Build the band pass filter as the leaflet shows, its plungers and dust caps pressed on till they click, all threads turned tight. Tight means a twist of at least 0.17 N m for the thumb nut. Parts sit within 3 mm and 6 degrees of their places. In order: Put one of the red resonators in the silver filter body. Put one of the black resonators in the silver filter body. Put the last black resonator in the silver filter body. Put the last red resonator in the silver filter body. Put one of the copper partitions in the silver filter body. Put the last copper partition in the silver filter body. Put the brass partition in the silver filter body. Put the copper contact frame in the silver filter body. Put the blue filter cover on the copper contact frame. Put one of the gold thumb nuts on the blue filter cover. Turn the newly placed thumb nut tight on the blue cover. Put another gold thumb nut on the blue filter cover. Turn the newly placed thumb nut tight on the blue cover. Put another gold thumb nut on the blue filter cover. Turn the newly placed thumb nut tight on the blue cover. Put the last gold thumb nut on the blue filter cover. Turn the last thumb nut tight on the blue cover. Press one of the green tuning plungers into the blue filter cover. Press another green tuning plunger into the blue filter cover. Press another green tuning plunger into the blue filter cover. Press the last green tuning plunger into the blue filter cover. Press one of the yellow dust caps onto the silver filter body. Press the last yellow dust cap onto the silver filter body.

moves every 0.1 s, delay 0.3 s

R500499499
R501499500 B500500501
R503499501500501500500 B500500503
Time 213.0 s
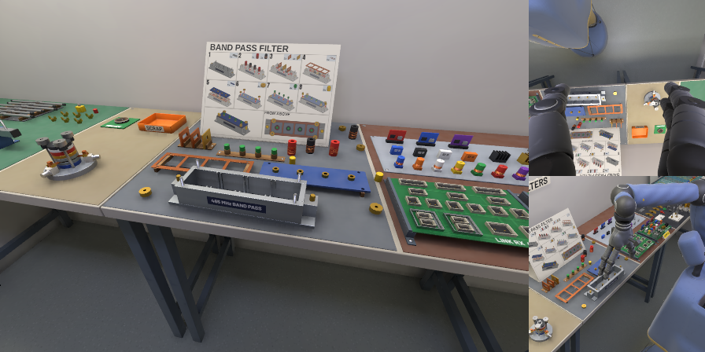C534 R416477307500600499406501533152t500408677i515590678m485590678e521426253

R505499502 B500500507
R507499504500502500500 B500500511
R508499506500503500500 B500500514
R510499508500504500500 B500500516
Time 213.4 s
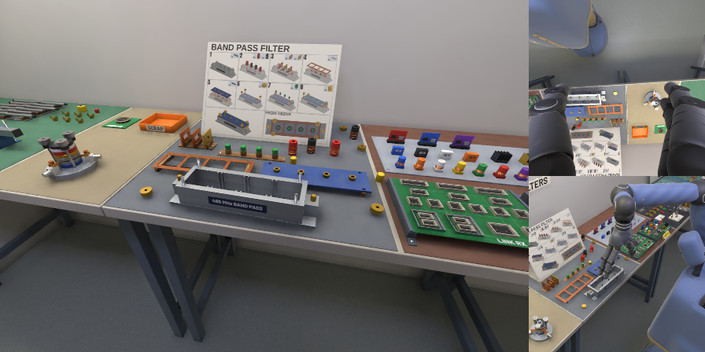C534 R418477308500600499406501534152t500408677i515590678m485590678e522426253

R512500508500504500500 B500500518
R514500509500504500500 B500500520
R514499509501504500500 B500500522
R515498510501504500500 B500500523
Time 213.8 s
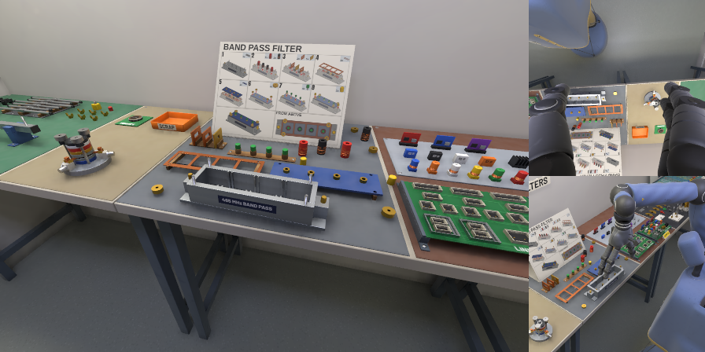C534 R422477311500600499408500539152t500408677i515590678m485590678e524425253

R515498509500504499500 B500500522
R515499509500505499500 B500500522
R514500509500505500500 B500500521
R513500506500504500500 B500500519
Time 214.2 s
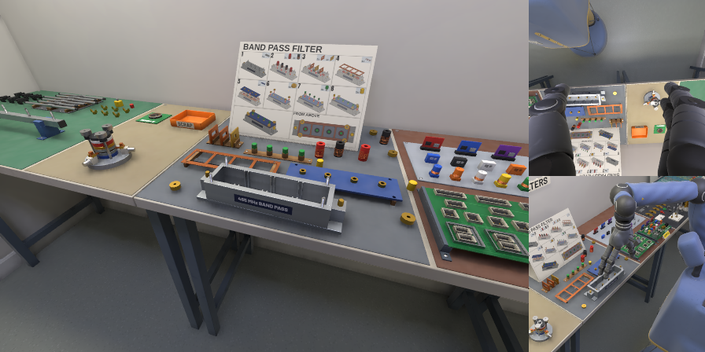C534 R429476316500600499410500544152t500408677i515590678m485590678e527425253

R512499506500503500500 B500500517
R510498505501502500500 B500500514
R508499504501502500500 B500500511
R505499501500502500500 B500500508
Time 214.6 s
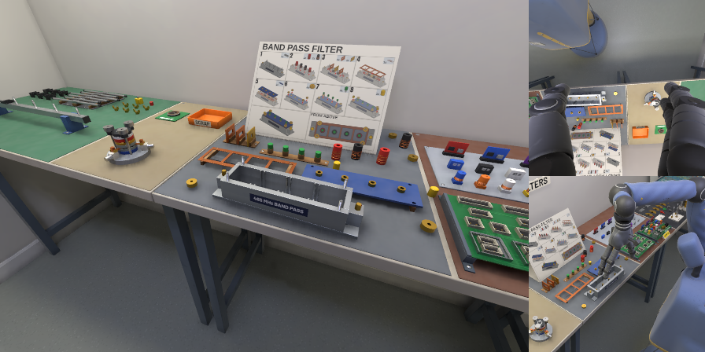C534 R434477319500600499413500550152t500408677i515590678m485590678e530424252

R502499500 B500500505
hold
hold
hold
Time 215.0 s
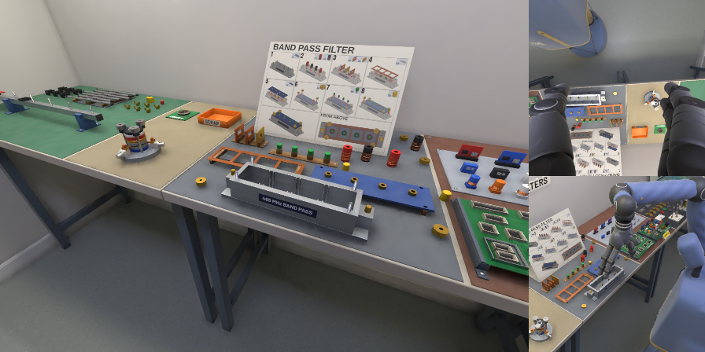C534 R437476321500600499415500552152t500408677i515590678m485590678e531423251

R500500499500502500500t500506500i500494500m500494500
R501500501499504501500t500512500i500488500m500488500
R502501502499508501500t500511500i500489500m500489500
R503502504498512501500t500509499i500490499m500490499
R504503505497517501500t500507499i500490499m500490499
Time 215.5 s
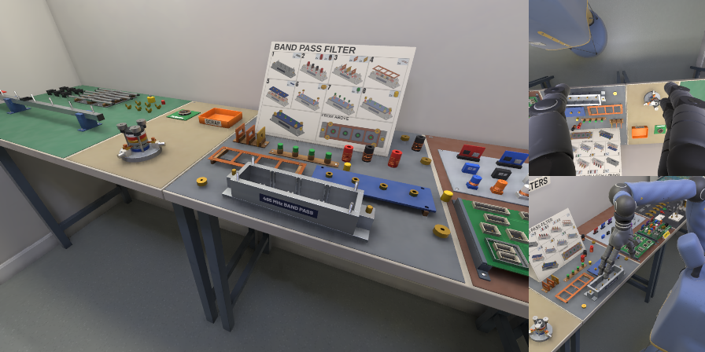C534 R437477321500600499416500554151t500412677i515586679m485586679e531423251

R506503508497521502500t500506500i500489500m500489500
R508504511496526502500t500506500i500488500m500488500
R509506512495530502500t500507500i500488500m500488500
R510508515495532503500t500508500i500488500m500488500
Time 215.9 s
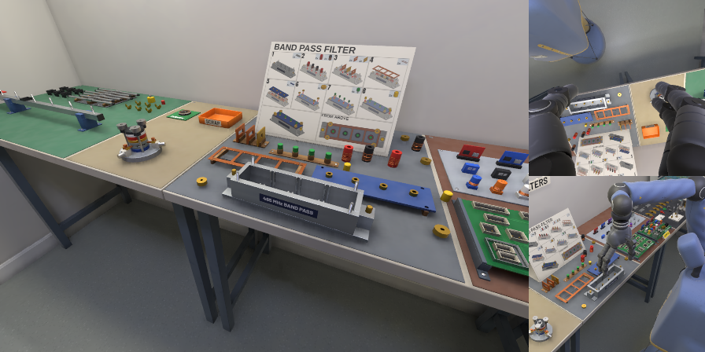C534 R439478323497600496428501570124t500425676i515571678m485571678e534423252

R512508517495534502500t500508500i500488500m500488500
R514508518495535502500t500509500i500488500m500488500
R515509519495535502500t500509500i500488500m500488500
R516511520495535501500t500509500i500488500m500488500
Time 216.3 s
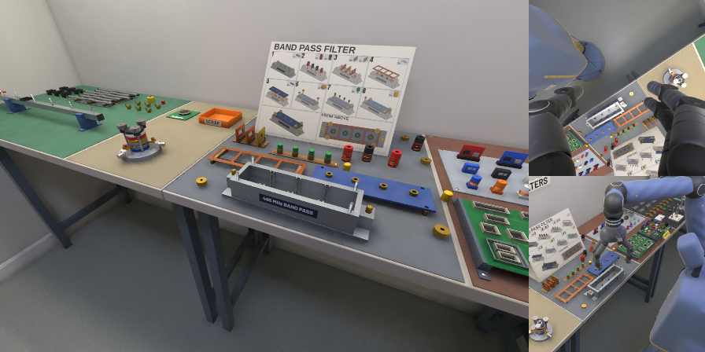C535 R443481330491599490466506594101t500433677i515557678m485557678e541423253

R517512521495535500500t500509500i500488500m500488500
R519512522495535500500t500510500i500488500m500488500
R520513522494536500500t500512500i500488500m500488500
R522514521494535500500t500512500i500489500m500489500
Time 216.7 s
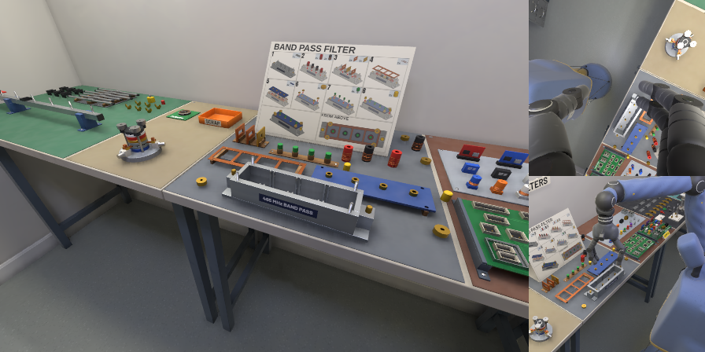C534 R450486338484598488518515597075t500444677i515542678m485542678e547422254

R524515522495535499500t500512500i500495500m500495500
R526515522495535498500t500512500i500497500m500497500
R528516521495535498500t500512500
R530518521495535498500t500508498i500492498m500492498
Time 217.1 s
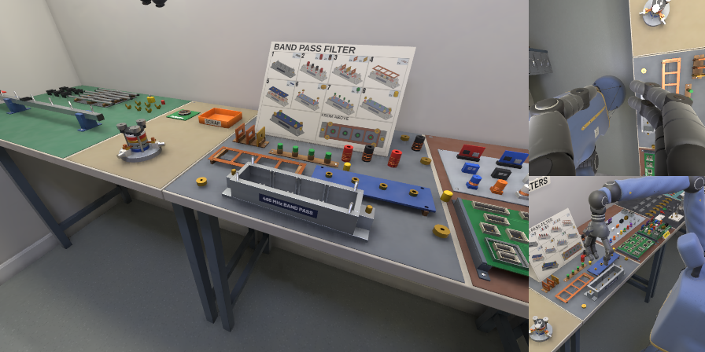C535 R459492348478597489564523573047t500458677i515528678m485528678e554422255

R532519520495535498500t500503500i500499500m500499500e521501502
R533519519496535498500t500507498i500495499m500495499e527503506
R536520518495535497500t500518494i500489496m500489496e528505509
R537520516495534496500t500500501i500503501m500503501e527507511
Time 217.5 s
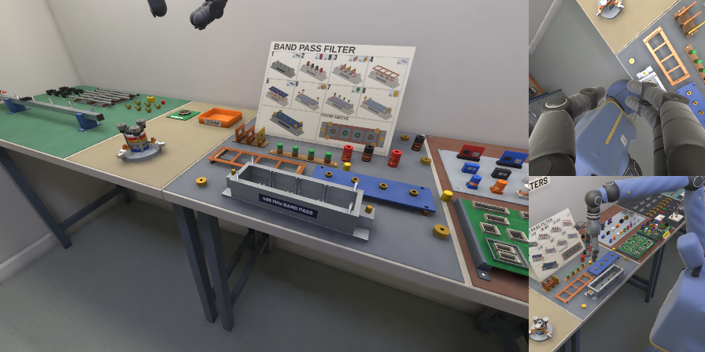C535 R472500358475597492592526528030t500471676i515524677m485524677e561423255

R538521515495534496500i500506502m500506502e528509514
R541522512496534495500e530511516
R543523510496534495500e528511515
R544523508496534494500e527511515
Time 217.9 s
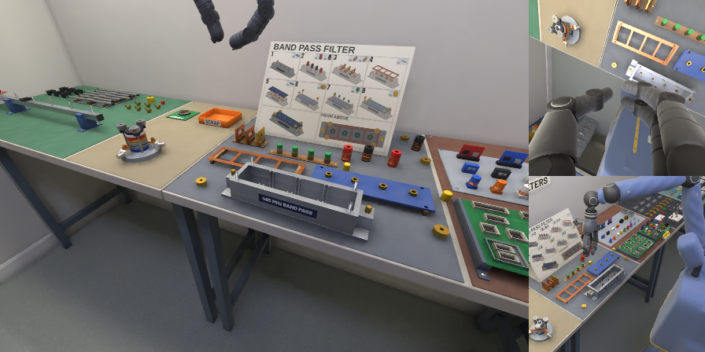C535 R488509366476597497594523476019t500479675i515521677m485521677e575426260

R545523506495534494500
R546523504496534494500e522511510
R547523501496533493500e523512510
R546522498496532493500e519509507
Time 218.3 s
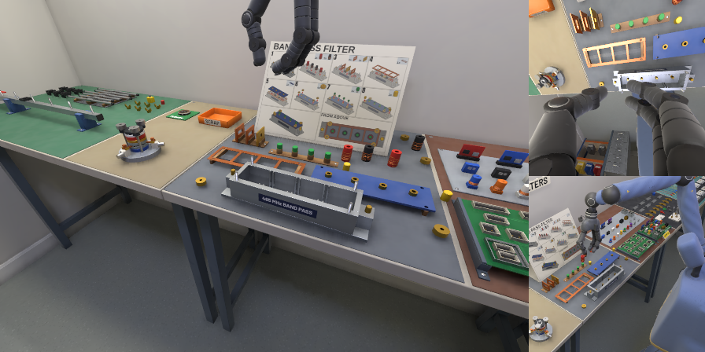C535 R508520370482598501571514432030t500473677i515526678m485525678e589431266

R543520497497530493500e515506503
R537517495497525494500e517510507
R532514495498521494500e517511509
R526511495498517495500e510506505
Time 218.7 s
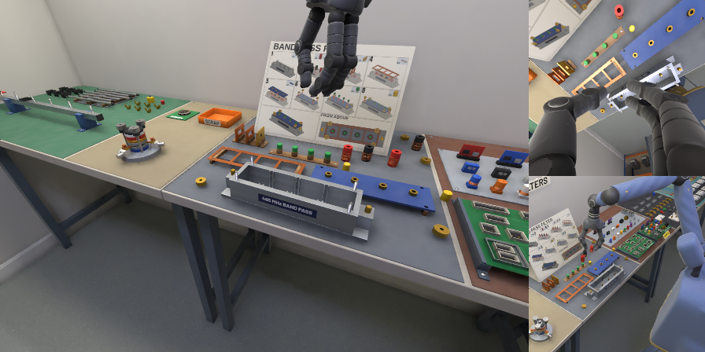C535 R529530370490600502531505405030t500473677i515526678m485526678e599435268

R519508495498513496500
R512504496499509497500
R506502498500505498500
R502501499500502498500
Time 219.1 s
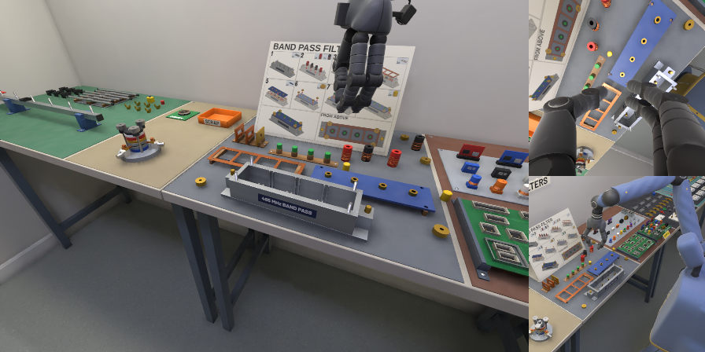C535 R543536368497600500502500400030t500473677i515526678m485526678e605438270

hold
hold
hold
hold
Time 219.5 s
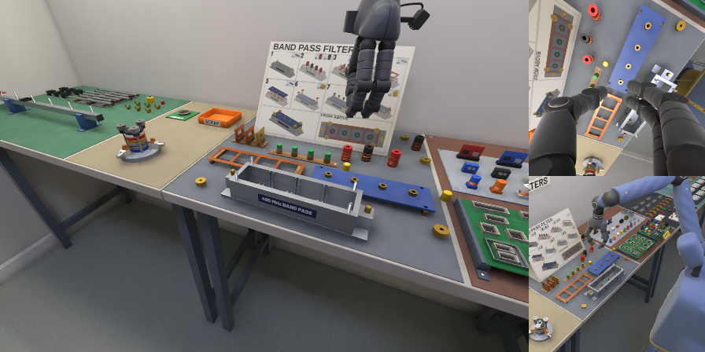C535 R546537368500600500495500400030t500473677i515526678m485526678e605438270

hold
R498498499
R497498499
R497498499
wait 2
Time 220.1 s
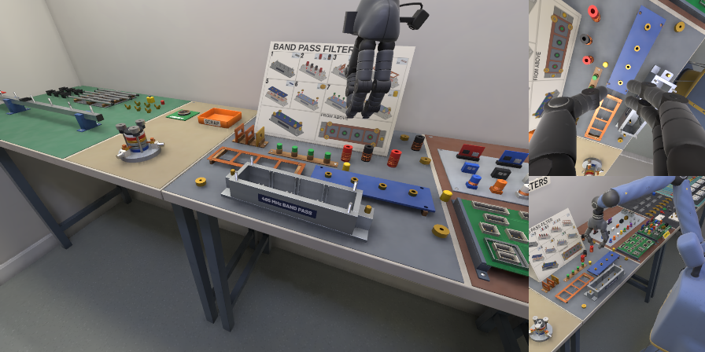C535 R546537368500600500495500400030t500473677i515526678m485526678e605438270

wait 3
Re504499503
Re506497505
R499500499e506496506
Re506495505
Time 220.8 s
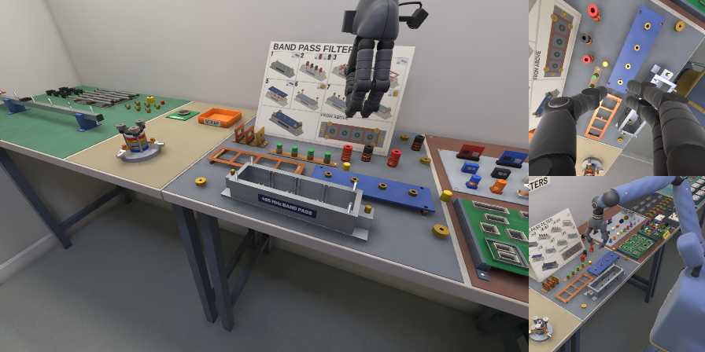C535 R545537368500600500495500400030t500473677i515526678m485526678e605438270

Re506494506
Re507493507
Re507492508
Re507491508
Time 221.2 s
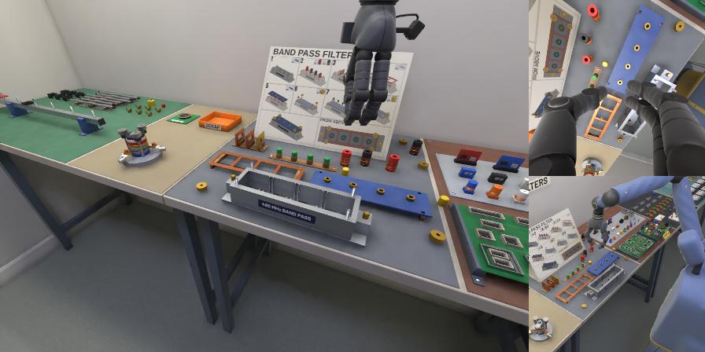C535 R545543367500600500495500400030t500473677i515526678m485526678e607441272

Re508491509
Re508490509
Re508489510
Re508489510
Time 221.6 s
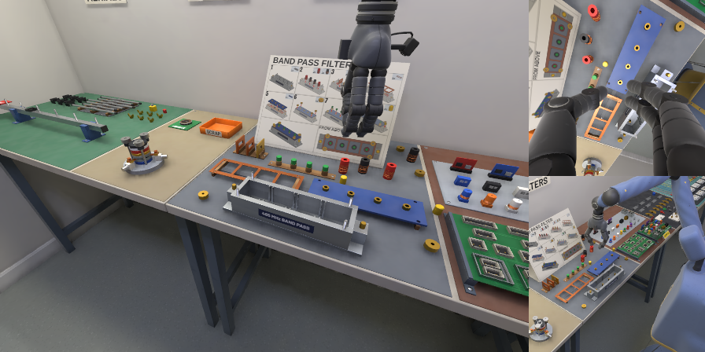C535 R545549367500600500495500400030t500473677i515526678m485526678e609443275

R498499500e508489510
Re507489510
Re507489510
Re507490510
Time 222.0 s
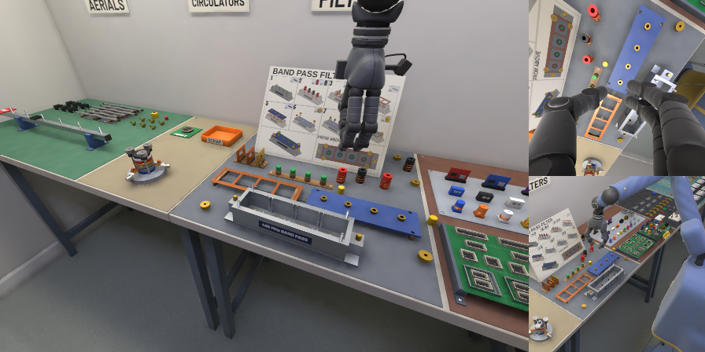C535 R545558367500600500495500400030t500473677i515526678m485526678e612446279

Re507490510
Re507490510
Re506490510
Re506490510
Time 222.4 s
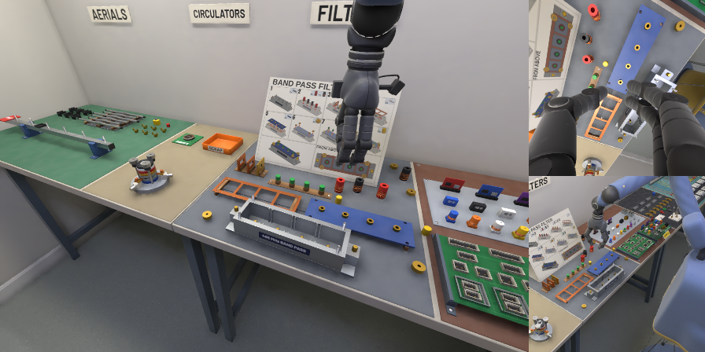C535 R545567367500600500495500400030t500473677i515526678m485526678e614450283

Re505490510
Re505490510
Re505490510
Re505490510
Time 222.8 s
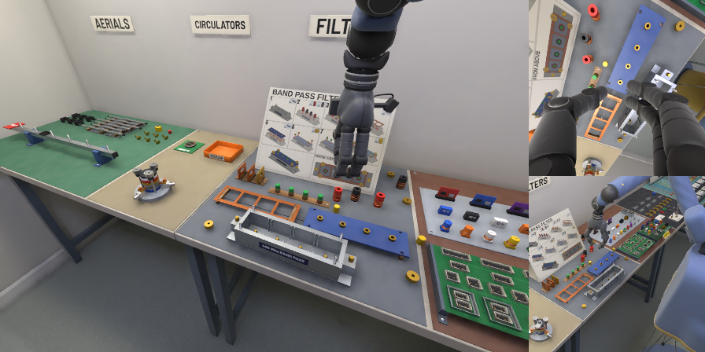C535 R545575367500600500495500400030t500473677i515526678m485526678e615454286

Re504490510
Re504490510
Re504491510
R499498500e504491510
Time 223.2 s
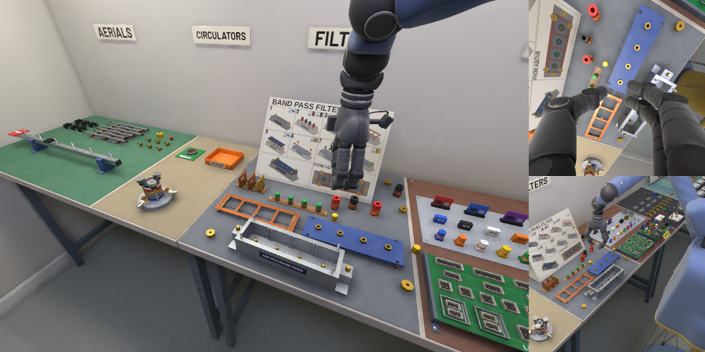C535 R545584367500600500495500400030t500473677i515526678m485526678e617458290

Re504493509
Re503494507
R498498499e502496505
Re502497504
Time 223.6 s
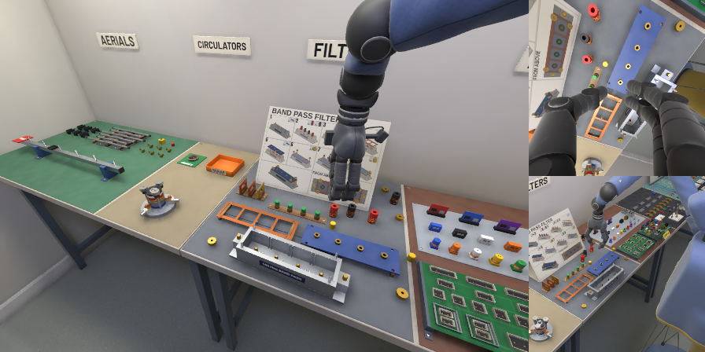C535 R545592367500600500495500400030t500473677i515526678m485526678e618461294

Re502498504
hold
hold
hold
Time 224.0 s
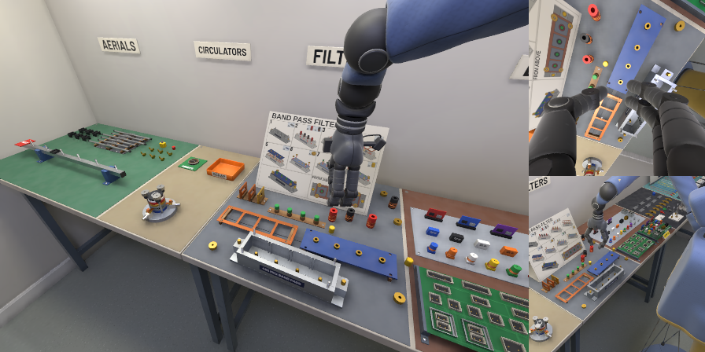C535 R545596367500600500495500400030t500473677i515526678m485526678e618463296

hold
R506502502499496500500
R515506506497491500500
R527513512495486500500e502506508
R536518516494482499500e501509512
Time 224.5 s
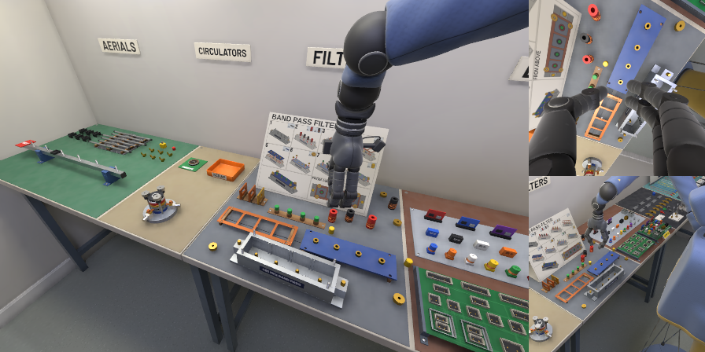C535 R545596367500600500496500400030t500473677i515526678m485526678e618463296

R542521518494480498500e510523517
R544523519494480498500e517536521
R546523519494480497500e515538522
R545524518494481497500e506531522
